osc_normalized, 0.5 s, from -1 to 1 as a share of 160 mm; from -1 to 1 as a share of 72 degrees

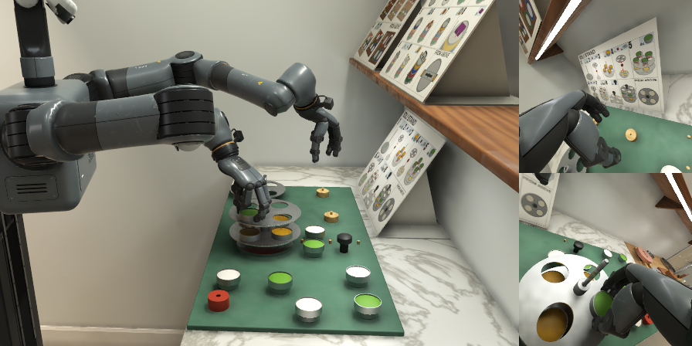R 497 -63 117, 0 1 -100, 64 -76 -1, 43, tips 17 17 123, 26 76 125, 6 76 125, -13 42 57. L 709 55 216, 0 0 -100, -76 -65 0, 59, tips 16 -9 123, 27 -85 125, 6 -84 124, -13 -40 67. Base. Camera 344 -1139 561, 15 94 -31, 99 -16 0

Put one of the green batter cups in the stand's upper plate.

[0.002, -0.001, -0.004, 0.000, 0.000, 0.007, 0.05, -0.014, -0.143, 0.030, 0.006, 0.077, 0.012, 0.000, 0.078, 0.018, -0.002, 0.000, -0.003, 0.000, 0.000, 0.000, 0.000, 0.000, 0.000, -0.23, 0.000, 0.000, 0.000, 0.000, 0.000, 0.000, 0.000, 0.000, 0.000, 0.000, 0.000, 0.000, 0.000, 0.000, 0.000]
